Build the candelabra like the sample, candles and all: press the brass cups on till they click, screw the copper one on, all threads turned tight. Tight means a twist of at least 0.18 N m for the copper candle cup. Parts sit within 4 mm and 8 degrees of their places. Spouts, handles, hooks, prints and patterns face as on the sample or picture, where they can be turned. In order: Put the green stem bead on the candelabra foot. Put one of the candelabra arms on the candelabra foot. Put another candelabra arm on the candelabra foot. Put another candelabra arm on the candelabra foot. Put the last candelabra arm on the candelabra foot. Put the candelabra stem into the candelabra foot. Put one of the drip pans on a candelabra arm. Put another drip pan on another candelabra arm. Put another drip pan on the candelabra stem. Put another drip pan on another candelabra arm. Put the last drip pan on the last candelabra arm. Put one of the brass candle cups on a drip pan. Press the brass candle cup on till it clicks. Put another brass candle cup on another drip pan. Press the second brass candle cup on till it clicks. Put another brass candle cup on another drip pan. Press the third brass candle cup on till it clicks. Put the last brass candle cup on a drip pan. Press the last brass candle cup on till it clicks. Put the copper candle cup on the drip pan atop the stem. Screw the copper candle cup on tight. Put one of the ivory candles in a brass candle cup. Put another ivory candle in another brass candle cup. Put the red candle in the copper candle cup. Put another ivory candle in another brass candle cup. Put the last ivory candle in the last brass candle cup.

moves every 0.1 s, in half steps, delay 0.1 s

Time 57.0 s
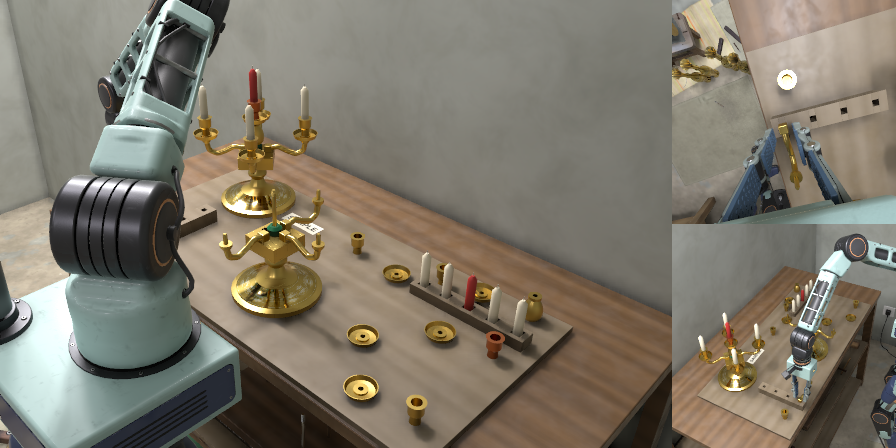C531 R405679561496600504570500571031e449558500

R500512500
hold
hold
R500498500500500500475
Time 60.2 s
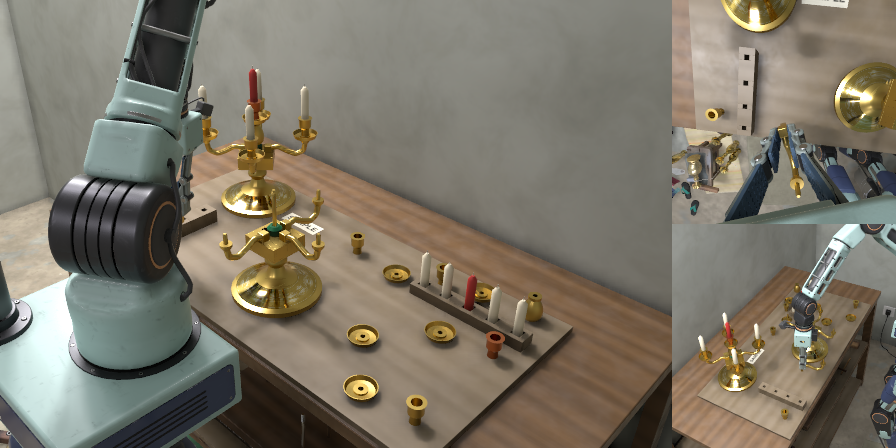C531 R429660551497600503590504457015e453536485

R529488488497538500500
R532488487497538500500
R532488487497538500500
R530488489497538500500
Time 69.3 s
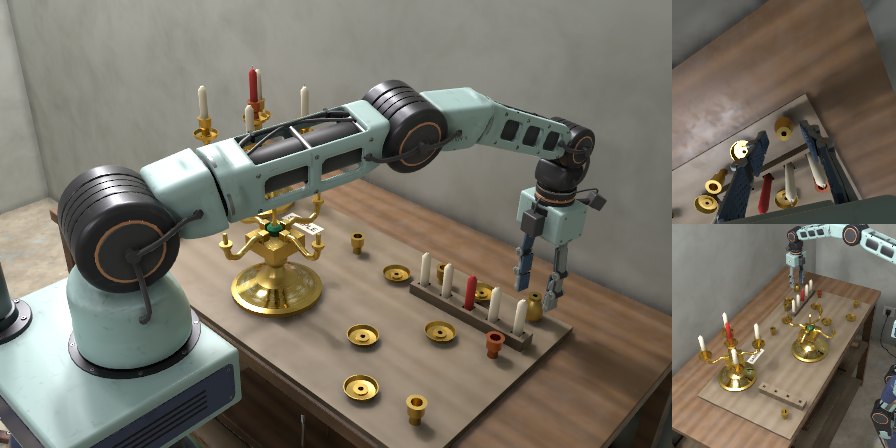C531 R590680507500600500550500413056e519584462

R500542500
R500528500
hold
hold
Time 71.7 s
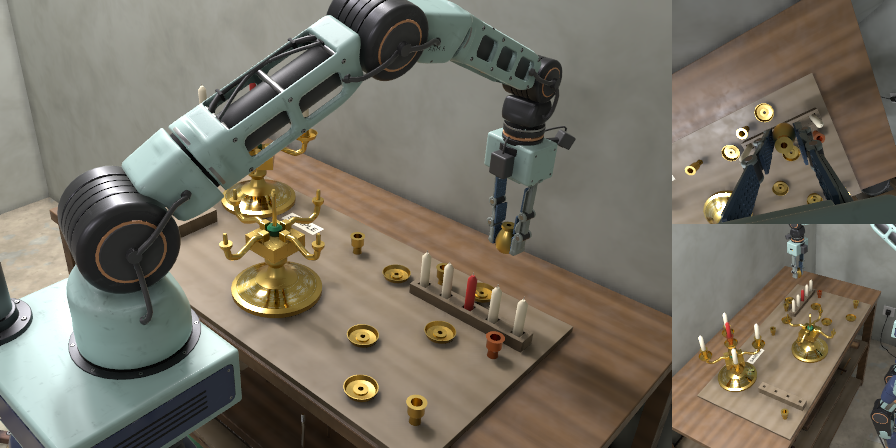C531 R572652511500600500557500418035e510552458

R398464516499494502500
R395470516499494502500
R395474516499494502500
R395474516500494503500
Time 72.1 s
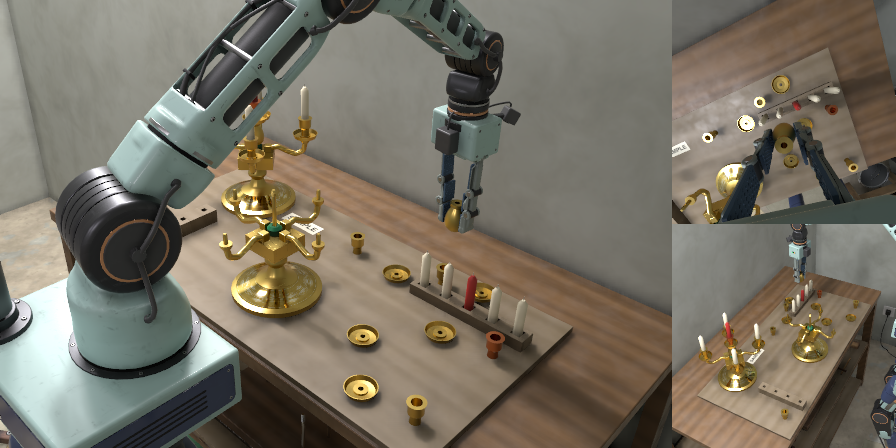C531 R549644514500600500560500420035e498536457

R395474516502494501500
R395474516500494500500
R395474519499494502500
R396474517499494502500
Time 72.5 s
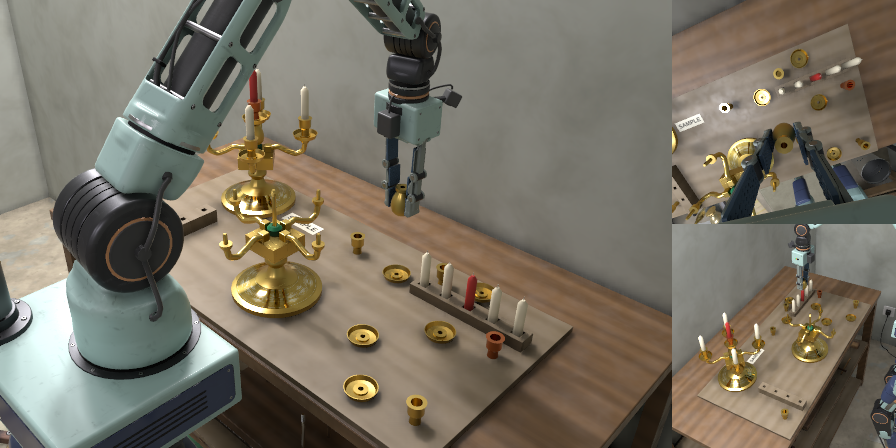C531 R527639518501600501563500423035e486525455

R396474517499494502500
R395474516
R396474517499496502500
R395474516500494503500
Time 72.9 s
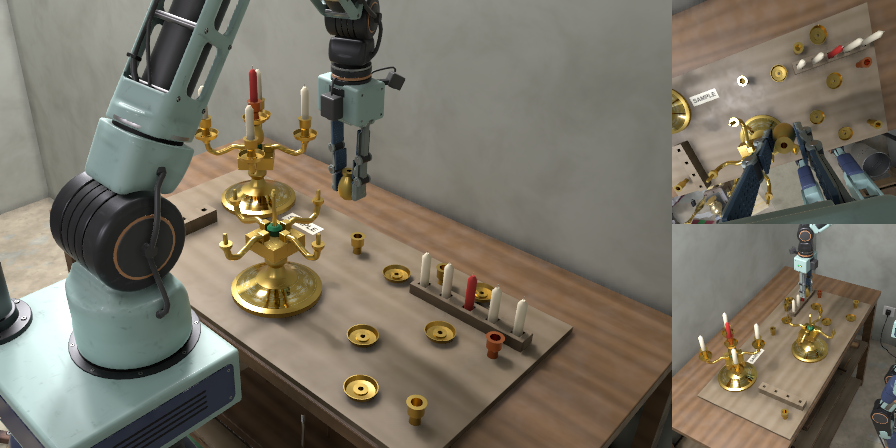C531 R504634522500600500566500425035e474519455

R398474516499494502500
R401476516500494500500
R409480515500494500500
R433496509
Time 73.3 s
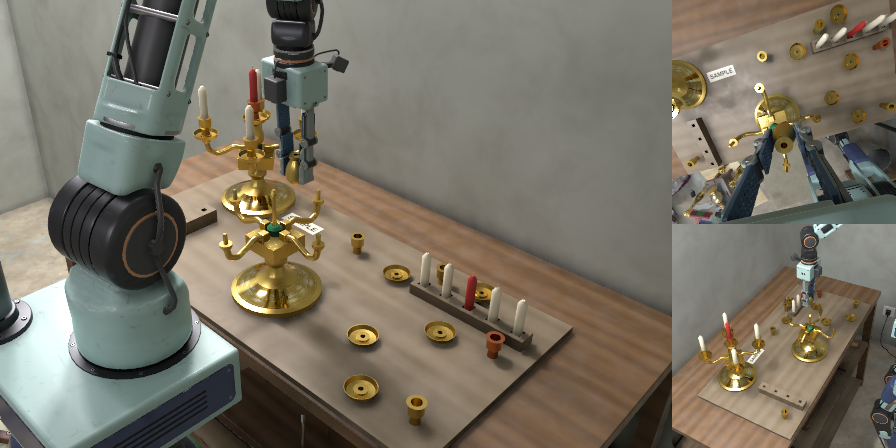C531 R482629526501600500570500428035e465515453

R461514506500498503500
R483520504500498503500
R494516500
R500508500
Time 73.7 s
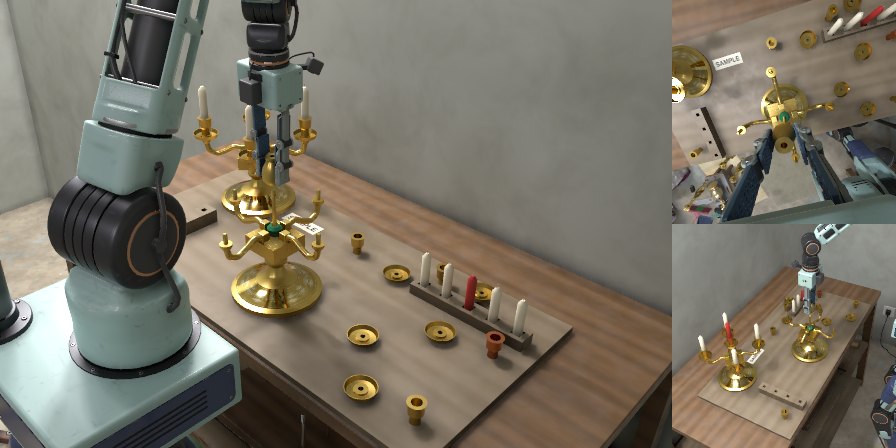C531 R474631528499600500571500429035e462515454

hold
hold
R500500500
hold
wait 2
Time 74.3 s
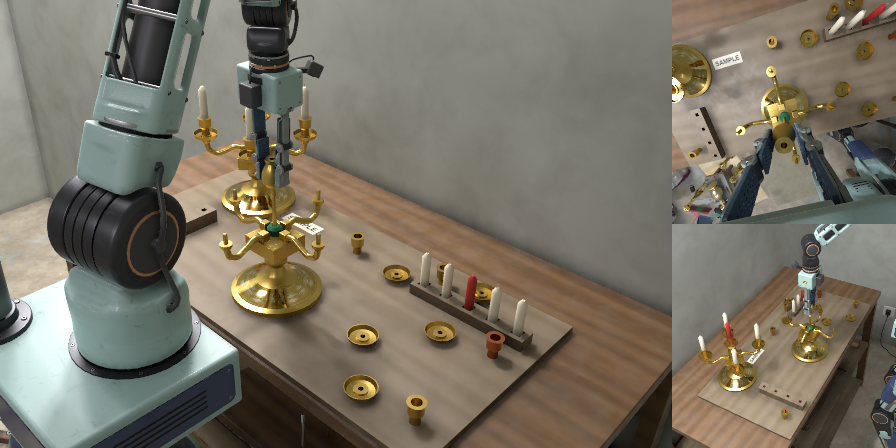C531 R474632528499600500571500429035e462515455

R501506498500500497500
R501512498
R500516500501500498500
R500514500
R498508499
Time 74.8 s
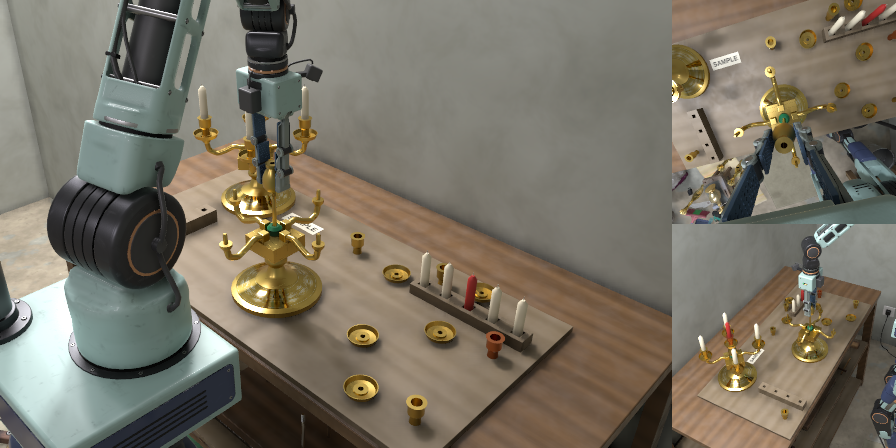C531 R475634528501600500571500429035e462515456

hold
hold
hold
R500516500
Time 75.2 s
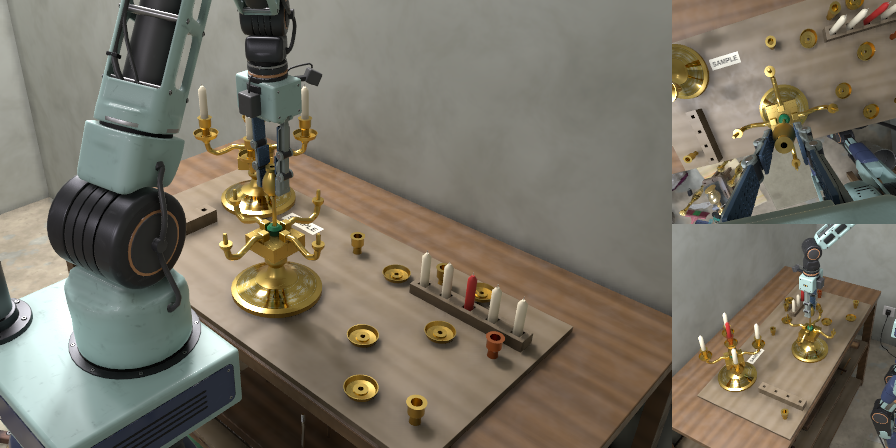C531 R475635528501600500571500429035e462516456

R500532500e514512514
R500550500
R500556500
R498552499
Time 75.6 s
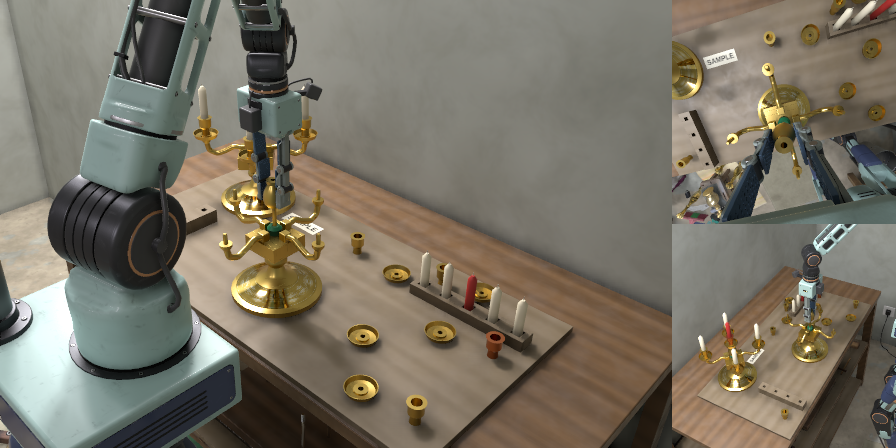C531 R475644528501600500571499430035e465518459

R498540499
R498524499
R500514500
hold
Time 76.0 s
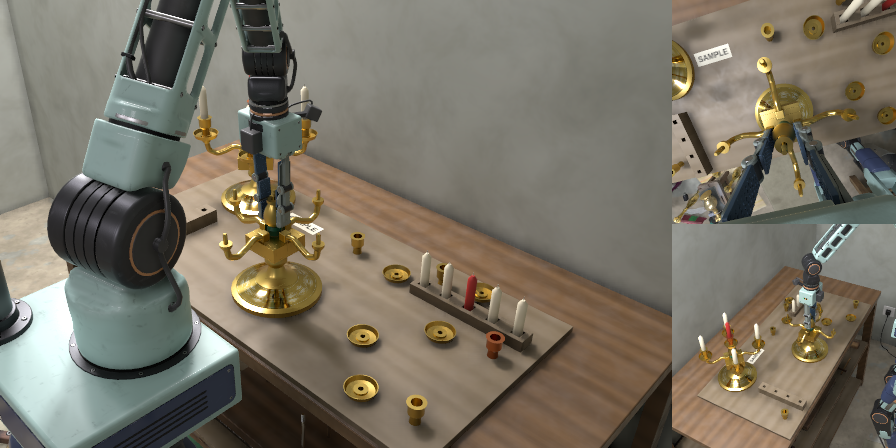C531 R475651528501600500571500429035e467521464

R500502500500500500513
hold
R500500500
hold
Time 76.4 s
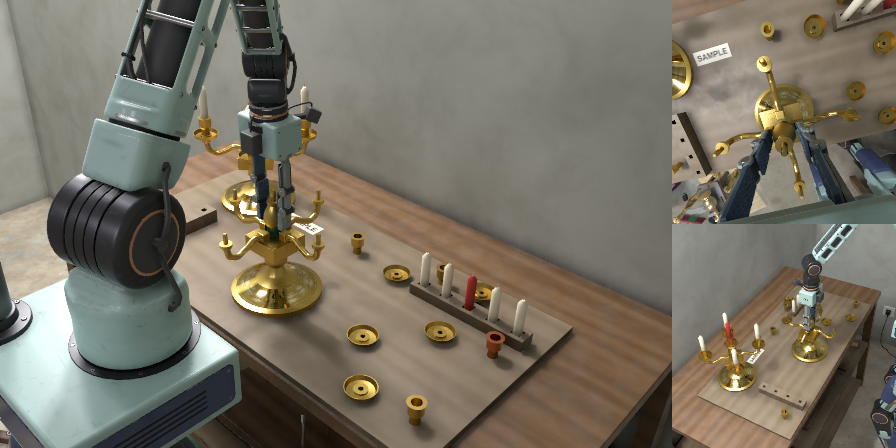C531 R475652528501600500571500430048e467522464

R500496500
R500482500
R500466500
R500452500
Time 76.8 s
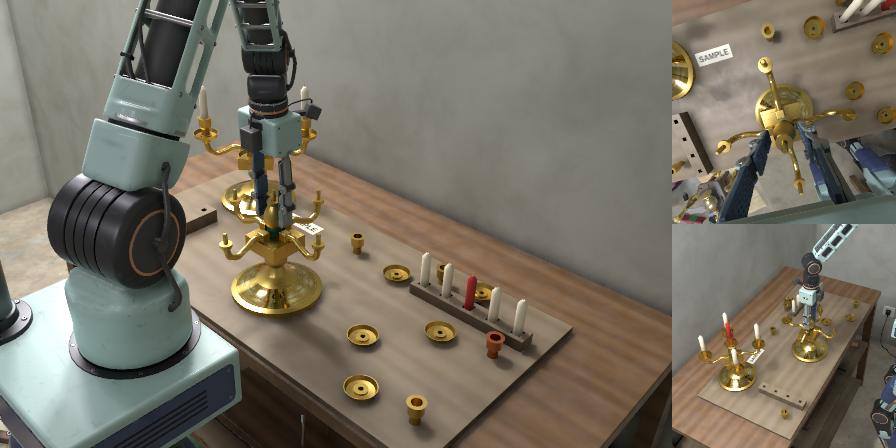C531 R475649528501600500571500429048e466521464

R500446500
R501446498
R502446494500500500526
R510444482
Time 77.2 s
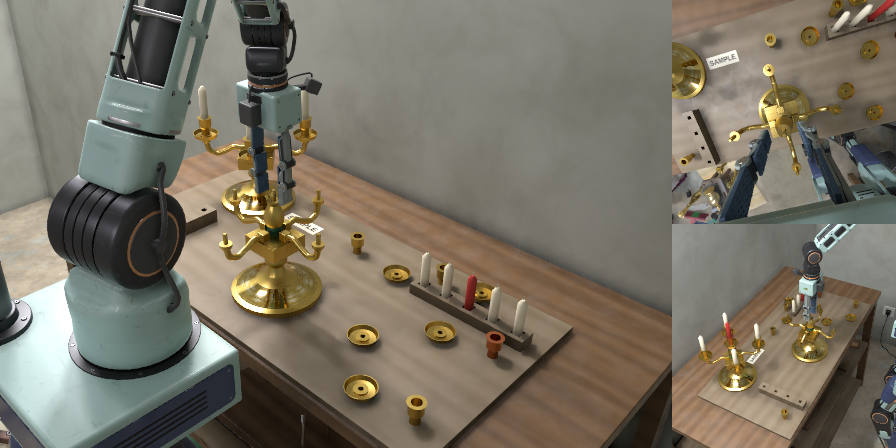C531 R475638527501600501571500430048e464517458

R520448467
R532480446
R542518428
R546546421
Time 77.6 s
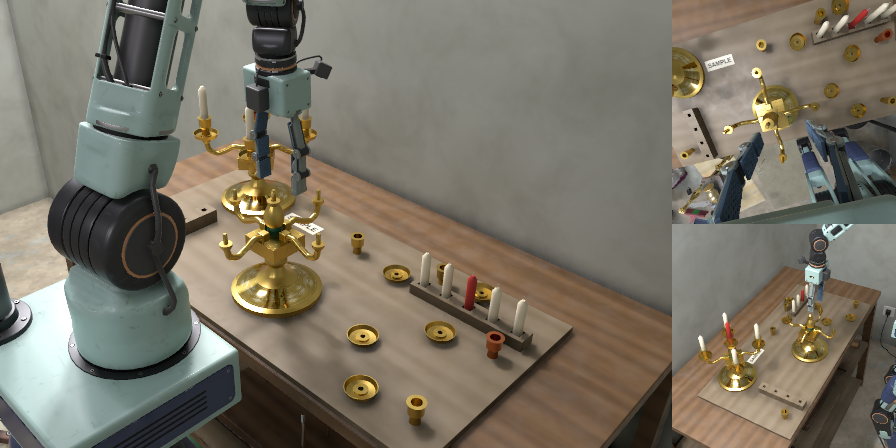C531 R480631518501600501571500429074e461512448

R546558421
R545562422
R545564422
R543564421499500502500
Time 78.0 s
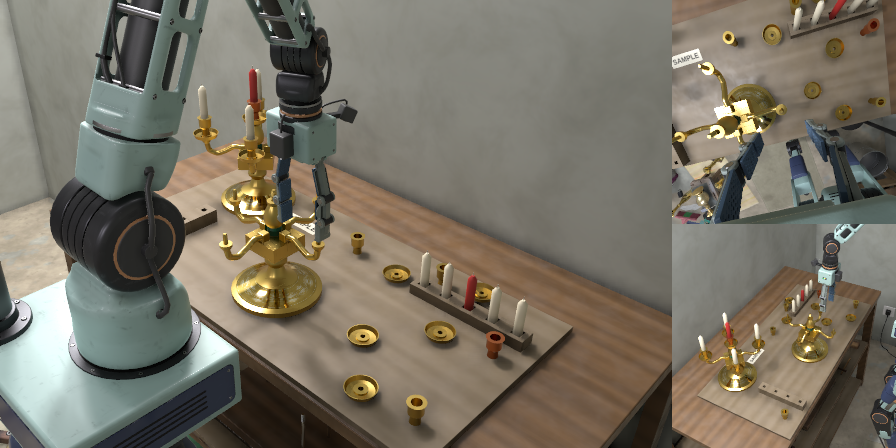C531 R489643501501600501571500429074e463511444

R543562421
R545562422
R543560424
R543560424
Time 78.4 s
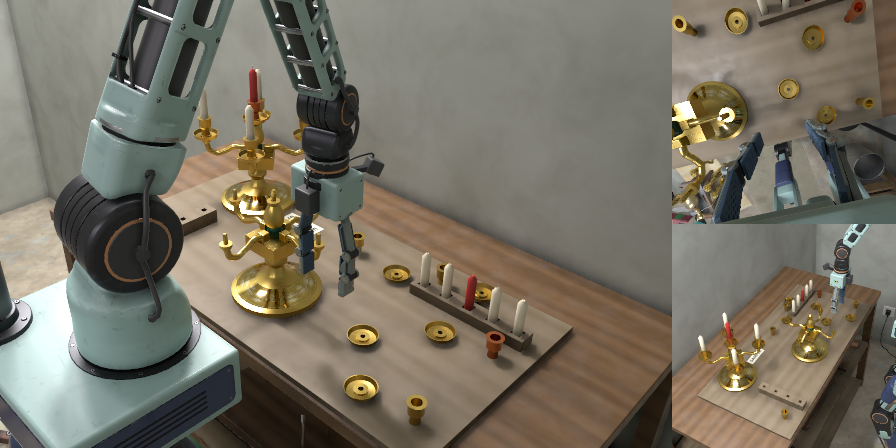C531 R498657484500600501571501430074e471513443

R545562422
R543562424
R541560430
R528558448
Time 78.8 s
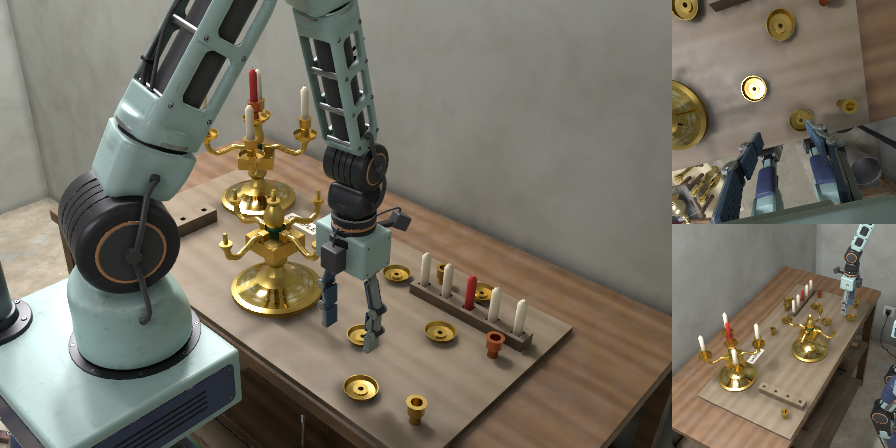C531 R508671467499600501571501429074e484519443

R517554470
R509538486
R503522497
R500510500500500500500
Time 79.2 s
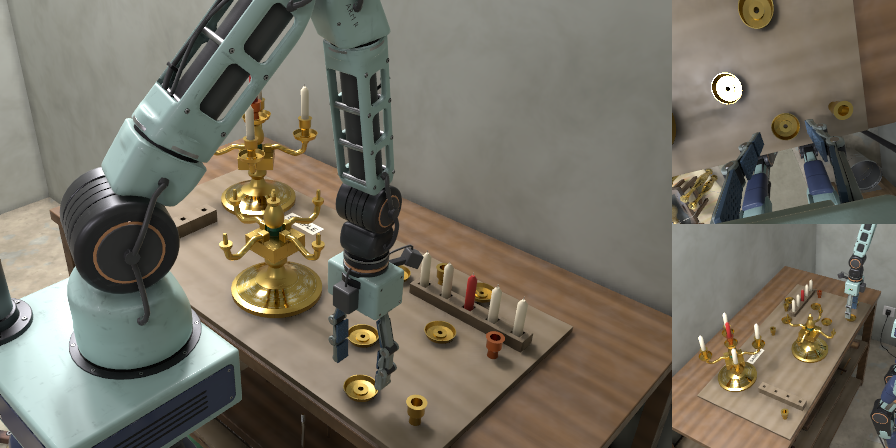C531 R511681461500600501571501429074e493526445

hold
hold
hold
hold
R501518498
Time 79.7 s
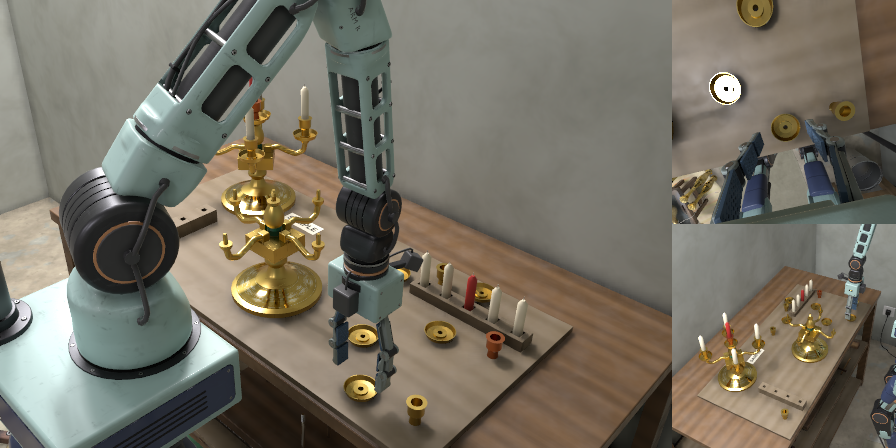C531 R511682461500600501571501429074e494527445

R503534497498500499500
R503538497
R501528498
R500514500
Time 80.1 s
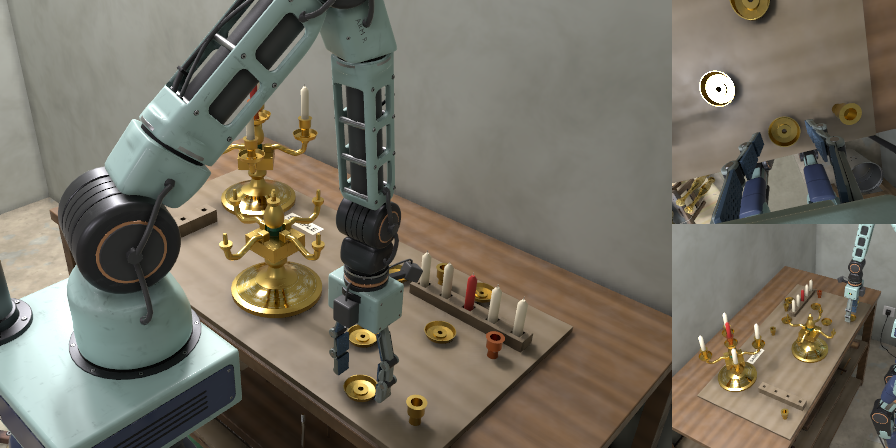C531 R511687461500600500571500430074e497531450

hold
hold
R500500500500500500469
hold
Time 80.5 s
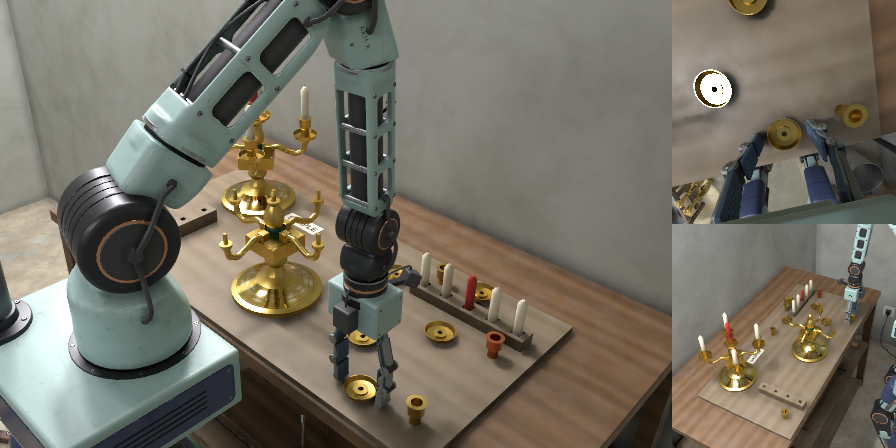C531 R511689461500600500571500429074e498533451

hold
hold
hold
hold
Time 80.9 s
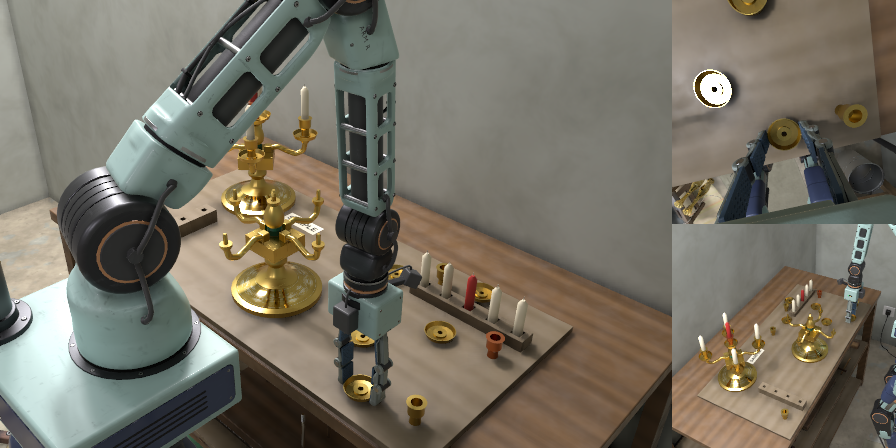C531 R511689461500600500571500429053e498533451

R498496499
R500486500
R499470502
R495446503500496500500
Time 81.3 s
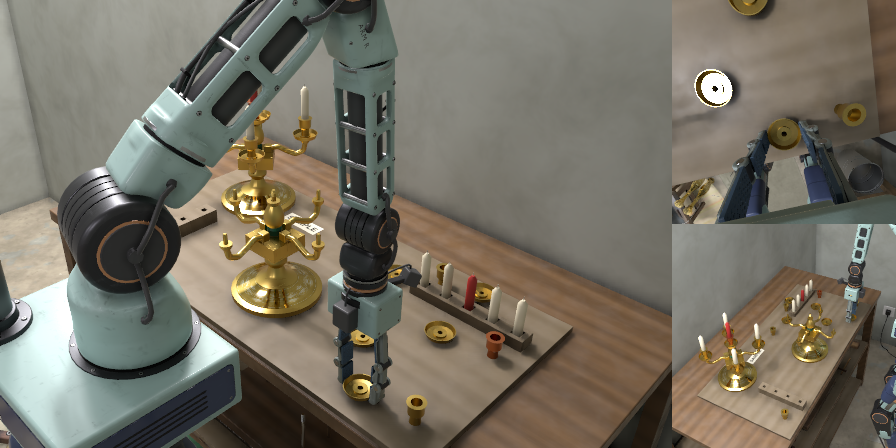C531 R511688461500600500571500430053e498532450

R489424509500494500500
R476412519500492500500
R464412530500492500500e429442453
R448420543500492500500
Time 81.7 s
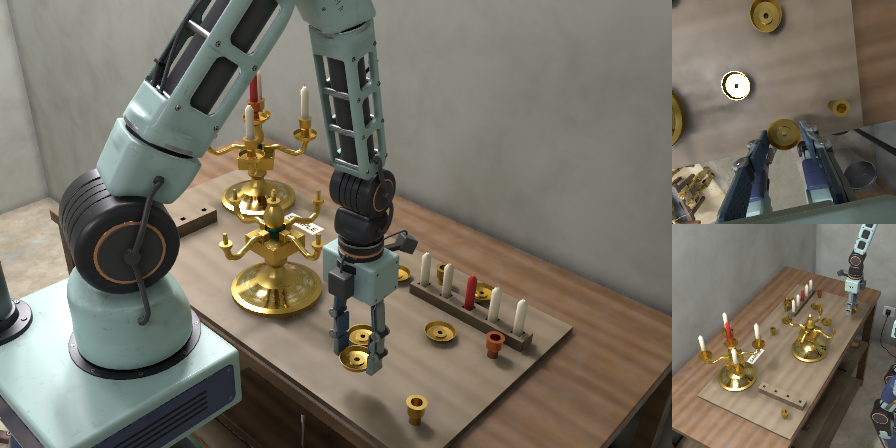C531 R509673463501600500574500432053e487520442

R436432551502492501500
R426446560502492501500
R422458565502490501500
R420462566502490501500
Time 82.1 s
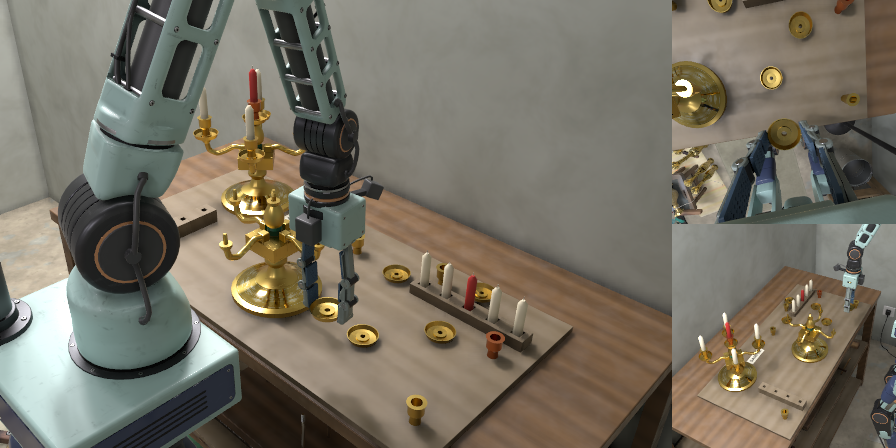C531 R496658474501600501577499437054e471511438

R419464565502492501500
R419464565502492501500
R422464565502492501500
R422464565500492500500
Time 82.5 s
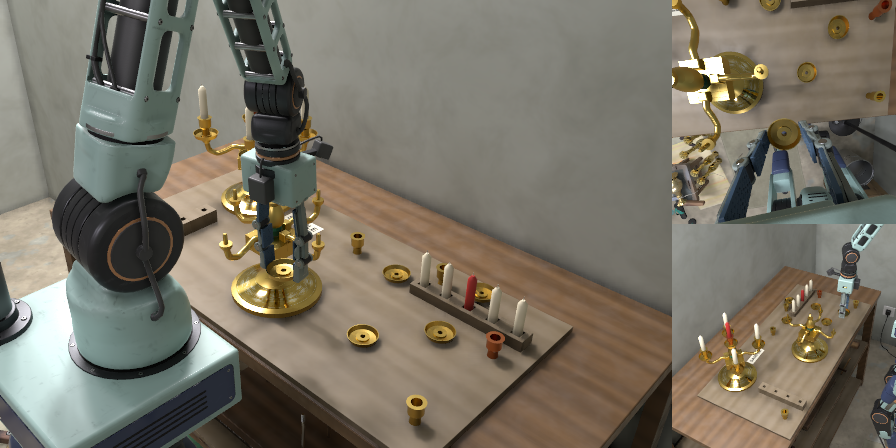C531 R479649488502600501582499442053e460509439

R423464563500492500500
R427466559502492501500
R434470554502492501500
R451490540502494501500
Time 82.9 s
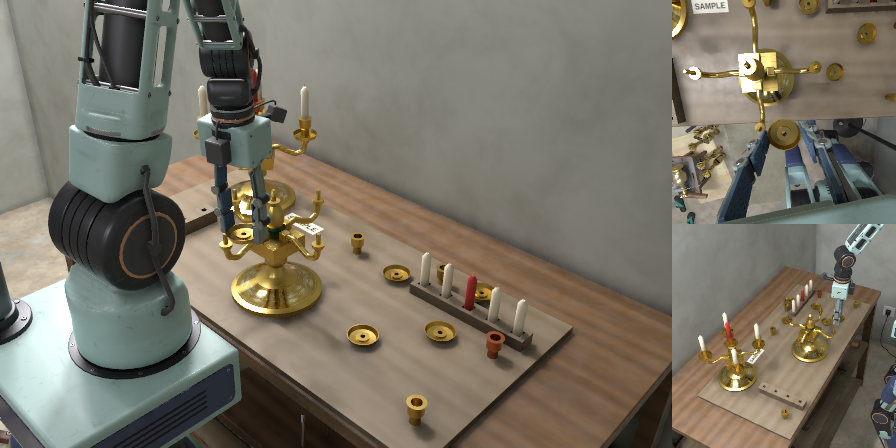C531 R462642502502600501585499447053e454508441

R471512525502496501500
R487520512
R496516505
R500508500
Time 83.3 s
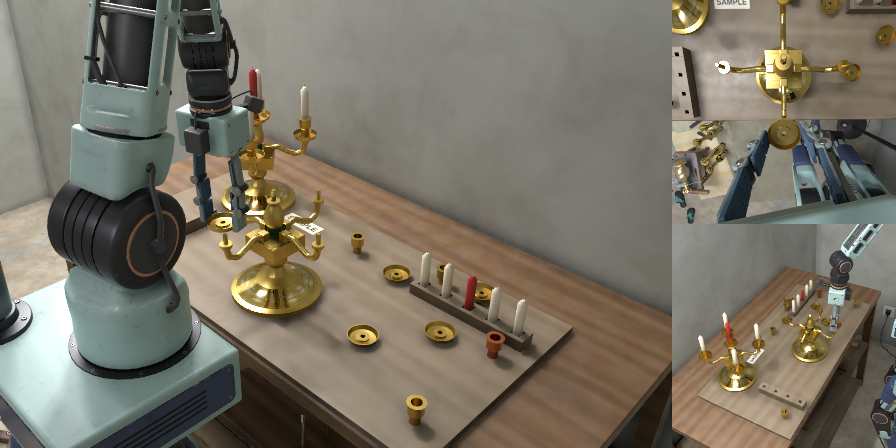C531 R455642508502600502586499450053e455510445

hold
hold
R500500500
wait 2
R503506500
R504512501502500501500
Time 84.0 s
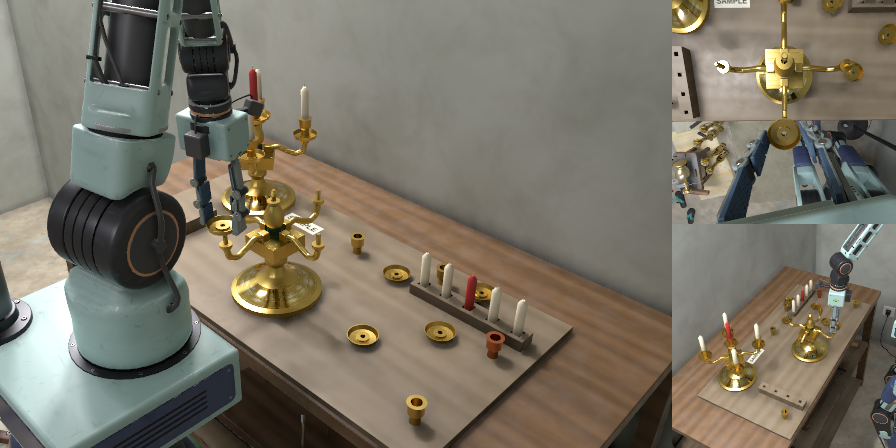C531 R455643508502600502587499450053e455510446

R503516500
R501514498502500501500
R500508500
hold
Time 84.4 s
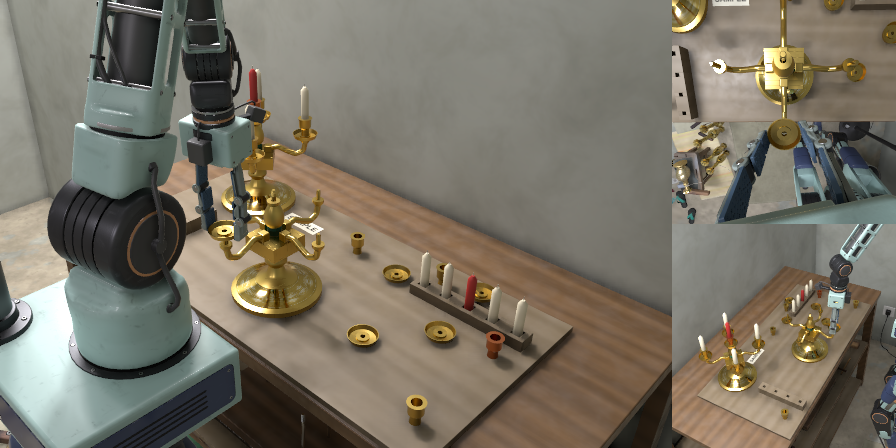C531 R455646508501600503587500450053e456511448

hold
hold
R500510500
R500520500500498500500
R500520500
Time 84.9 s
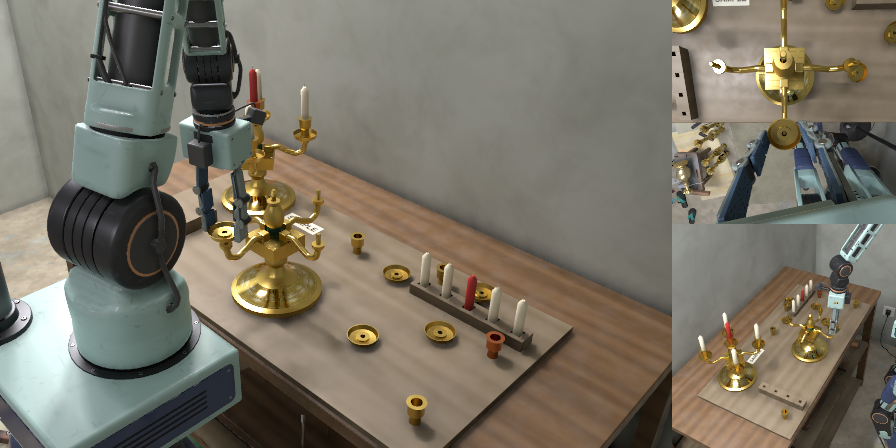C531 R456647508501600503587501450053e457511449

R500512500
hold
R500500500500500500513
hold
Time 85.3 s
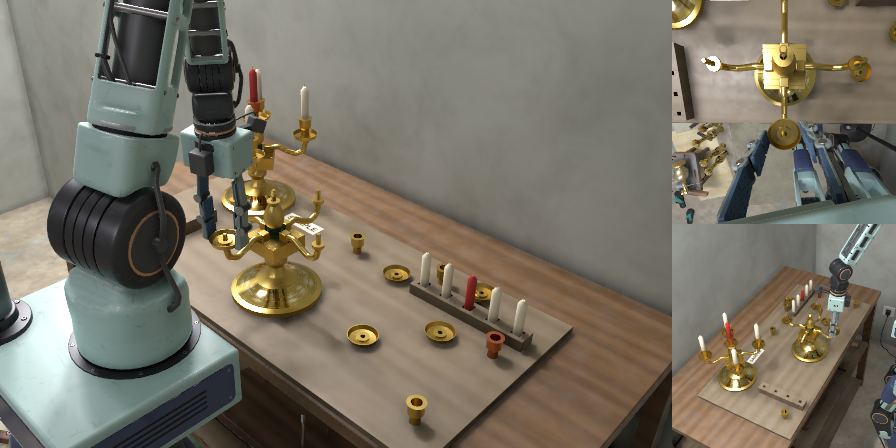C531 R456650508501600503587501451053e458512451

hold
hold
R500498500
R500488500
